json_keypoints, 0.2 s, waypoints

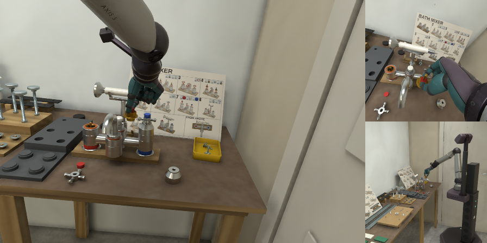R 562 2 203, 2 35 -93, 100 5 4, 6, tips 15 31 124, 17 60 125, 7 45 64, -10 42 56, -21 41 51. Base. Camera 35 -284 407, 90 23 -36, 29 -95 12
{"arm": {"points": [560.3, -40.5, 315.0, 549.1, 1.4, 202.4, 575.5, 2.7, 203.3], "thumb": [15.4, 31.0, 124.0], "index": [16.8, 60.2, 125.3], "middle": [6.6, 44.6, 63.6], "ring": [-10.2, 41.9, 56.1], "little": [-21.5, 40.7, 51.3]}, "base": [0.0, 0.0, 0.000]}

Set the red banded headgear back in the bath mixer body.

{"arm": {"points": [572.2, 16.2, 345.0, 566.1, 58.7, 232.5, 586.1, 58.7, 233.2], "thumb": [17.6, 46.9, 119.0], "index": [18.6, 44.8, 119.8], "middle": [6.6, 44.2, 63.6], "ring": [-10.5, 42.1, 55.6], "little": [-20.9, 40.3, 51.8]}, "base": [-0.1, -0.7, 0.000]}
